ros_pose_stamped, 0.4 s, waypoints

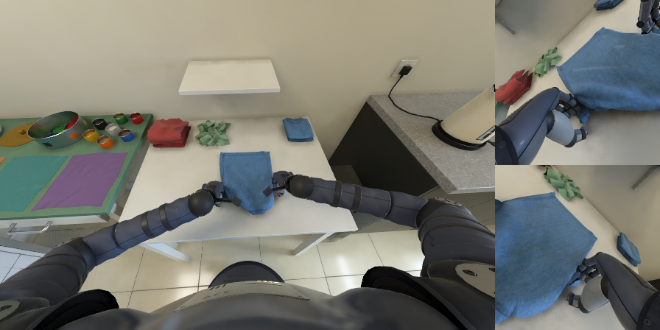R 462 -158 15, 0 0 -100, 99 14 0, 33, tips 15 23 124, 21 71 126, 4 71 125, -12 71 122, -28 73 109. L 432 90 15, 0 0 -100, -100 9 0, 30, tips 15 -24 124, 21 -69 125, 4 -69 125, -13 -70 122, -28 -72 109. Base. Camera 124 -5 652, 60 -4 -80, -7 -100 0
right_pose: {position: {x: 0.4620, y: -0.1577, z: 0.0150}, orientation: {x: -0.656, y: -0.755, z: 0.000, w: 0.003}}
right_gripper: {position: 0.0329}
right_thumb: {thumb_x: 0.0149, thumb_y: 0.0229, thumb_z: 0.1241}
right_index: {index_x: 0.0209, index_y: 0.0709, index_z: 0.1256}
right_middle: {middle_x: 0.0040, middle_y: 0.0706, middle_z: 0.1253}
right_ring: {ring_x: -0.0122, ring_y: 0.0712, ring_z: 0.1218}
right_little: {little_x: -0.0279, little_y: 0.0733, little_z: 0.1089}
left_pose: {position: {x: 0.4318, y: 0.0905, z: 0.0155}, orientation: {x: -0.676, y: 0.737, z: -0.001, w: 0.000}}
left_gripper: {position: 0.0300}
left_thumb: {thumb_x: 0.0150, thumb_y: -0.0242, thumb_z: 0.1242}
left_index: {index_x: 0.0207, index_y: -0.0690, index_z: 0.1249}
left_middle: {middle_x: 0.0042, middle_y: -0.0694, middle_z: 0.1249}
left_ring: {ring_x: -0.0128, ring_y: -0.0703, ring_z: 0.1219}
left_little: {little_x: -0.0280, little_y: -0.0722, little_z: 0.1093}
base: {forward: 0.0000, left: 0.0000, turn_left: 0.000}

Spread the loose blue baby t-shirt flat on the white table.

right_pose: {position: {x: 0.4617, y: -0.1577, z: 0.0139}, orientation: {x: -0.655, y: -0.756, z: 0.000, w: 0.003}}
right_gripper: {position: 0.0236}
right_thumb: {thumb_x: 0.0149, thumb_y: 0.0264, thumb_z: 0.1241}
right_index: {index_x: 0.0209, index_y: 0.0655, index_z: 0.1256}
right_middle: {middle_x: 0.0040, middle_y: 0.0661, middle_z: 0.1253}
right_ring: {ring_x: -0.0122, ring_y: 0.0662, ring_z: 0.1218}
right_little: {little_x: -0.0279, little_y: 0.0683, little_z: 0.1089}
left_pose: {position: {x: 0.4313, y: 0.0908, z: 0.0131}, orientation: {x: -0.676, y: 0.737, z: 0.000, w: -0.001}}
left_gripper: {position: 0.0212}
left_thumb: {thumb_x: 0.0149, thumb_y: -0.0287, thumb_z: 0.1242}
left_index: {index_x: 0.0206, index_y: -0.0642, index_z: 0.1251}
left_middle: {middle_x: 0.0042, middle_y: -0.0658, middle_z: 0.1248}
left_ring: {ring_x: -0.0128, ring_y: -0.0648, ring_z: 0.1219}
left_little: {little_x: -0.0270, little_y: -0.0677, little_z: 0.1093}
base: {forward: 0.0000, left: 0.0000, turn_left: -0.001}
